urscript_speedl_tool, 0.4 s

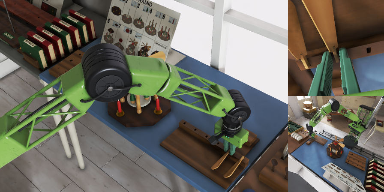R 243 1158 913, 3 100 2, -72 1 69, 15. Base. Camera 1950, -4 68 73, 100 6 0

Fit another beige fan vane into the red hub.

speedl(in_tool([0.000, 0.000, 0.000, 0.00, 0.00, 0.00]), a=5)
rq_move(255)
set_base([0.000, 0.000, 0.000])
